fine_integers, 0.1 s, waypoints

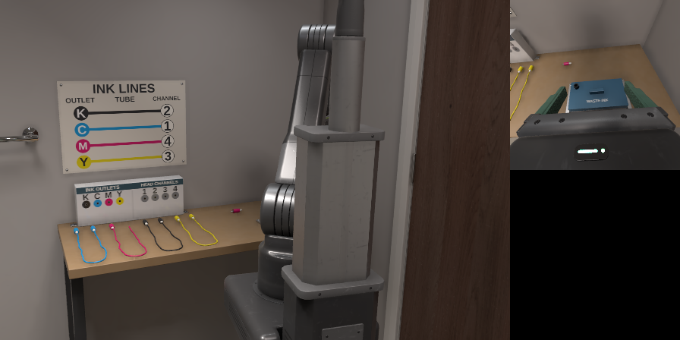R 564 -224 148, 84 13 -53, 15 -99 0, 110. Base. Camera -938 379 569, 93 -28 -23, -28 -96 2
56405,-22391,14798,-26769,-1983,-14848,11000,0,0,0

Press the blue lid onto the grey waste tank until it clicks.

done
